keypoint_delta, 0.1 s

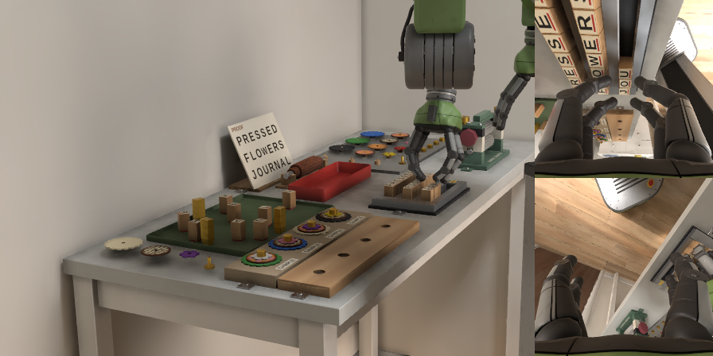R 516 321 1711, 0 100 0, -100 0 5, 126, tips 18 -74 147, 18 74 147, -18 74 147, -18 -74 147. L 317 431 1747, -17 94 -29, 87 0 -49, 30, tips 18 22 147, 18 -25 147, -18 -17 147, -18 18 147. Base. Camera 497, -1 24 97, 100 3 0

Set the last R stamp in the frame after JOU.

R500500500 L478483500500500502506500494t500499500i500503500m500496500r500502500 B500500500
